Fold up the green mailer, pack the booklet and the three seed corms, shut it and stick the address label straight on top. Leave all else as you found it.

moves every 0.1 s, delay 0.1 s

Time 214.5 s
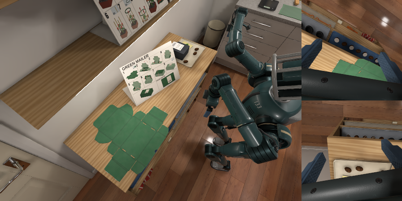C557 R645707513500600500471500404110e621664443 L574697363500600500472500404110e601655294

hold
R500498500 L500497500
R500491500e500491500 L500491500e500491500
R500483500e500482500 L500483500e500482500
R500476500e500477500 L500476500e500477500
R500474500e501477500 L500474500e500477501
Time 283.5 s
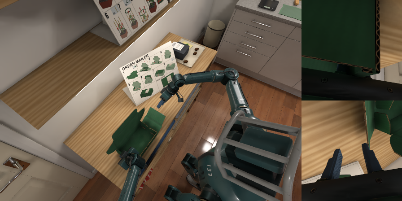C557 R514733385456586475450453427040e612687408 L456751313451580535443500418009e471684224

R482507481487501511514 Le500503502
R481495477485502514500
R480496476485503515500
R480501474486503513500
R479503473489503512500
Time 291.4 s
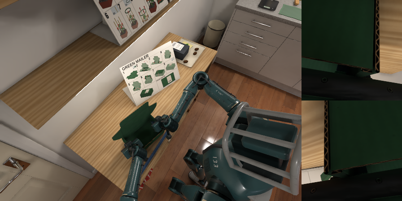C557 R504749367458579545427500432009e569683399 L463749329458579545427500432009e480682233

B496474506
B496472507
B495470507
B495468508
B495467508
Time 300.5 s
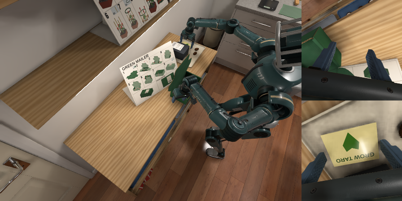C557 R579753556500600500573500432106e648687529 L541723390485598510405489471060e586666319

hold
R500500500500500500496
hold
R500499500500500500496
hold
R500499500500500500496
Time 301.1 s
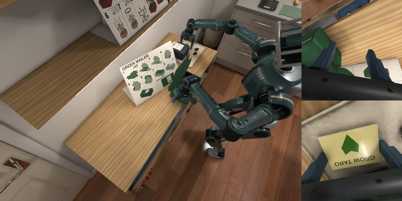C557 R579754556500600500573500432099e648688529 L541723390485598510405489471060e586666319

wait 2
R500493500
R500481500
R500466500
R500456499
R501451494500503500500e505476501
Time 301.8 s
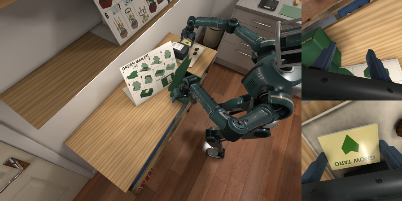C557 R579747556500600500573500432099e649684529 L541723390485598510405489471060e586666319

R503451486500507500500e510474502
R507464470500515501500
R511483451499524501500
R513497438499530501500
R514501431498533502500
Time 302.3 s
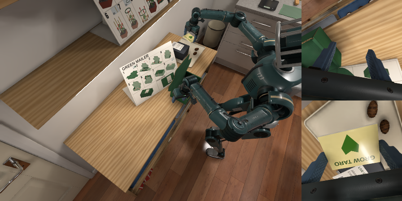C557 R582727544499600501557501418099e657674532 L541723390485598510405489471060e586666319

R514501428498534502500e512494504
R515500428498535501500e503492500
R515501428498535501500e496492497
R515501428499535502500e490492494
R514501428499534501500e482490490
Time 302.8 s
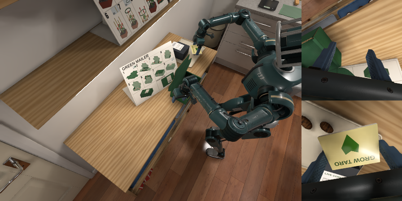C557 R589727508497600502500502400099e662671534 L541723390485598510405489471060e586665319

R512501428498533501500e475489486
R505501429498529501500e467489480
R493502433499522501500e458490472
R478503436499515501500e452491463
R465505440
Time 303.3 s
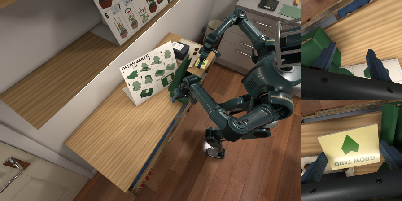C557 R592728469496600504447501415099e642665520 L541723390485598510405489471060e586665319

R457505442
R454505443
R454507445e461506442
R457511449
R464524459
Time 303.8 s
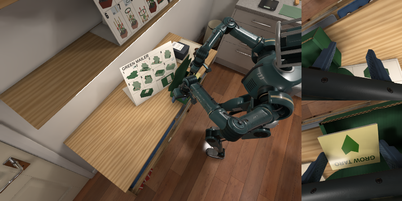C557 R573730443497600504443501418099e623667498 L541723390485598510405489471060e586665319

R475544476
R485554491
R493550498e494527492
R497534499500500501511e497516495
R499516500
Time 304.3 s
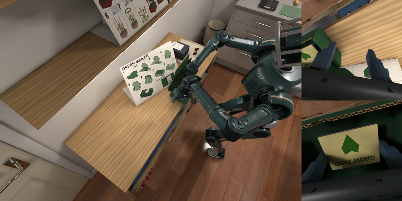C557 R561750431496600503443501418099e614679482 L541723390485598510405489471060e586666319

hold
R499500501
R500488500
R503462500
R507444503500500500496
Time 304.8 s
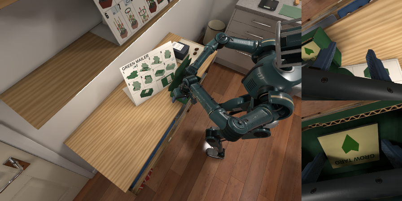C557 R561753431496600504443500418110e614681482 L541723390485598510405489471060e586666319

R512443508e510468515
R518458518e514471523
R526476530500500499496
R532491539
R535497543499500500496
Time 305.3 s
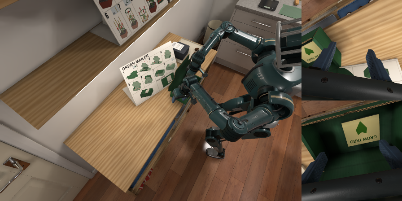C557 R569730438495600504443500418102e620667493 L541723390485598510405489471060e586666319

R536498544
R536498544500500499496e535496543
R535498544501500499500e537496539
R532499544501498499496e539499536
R523500547503493500500
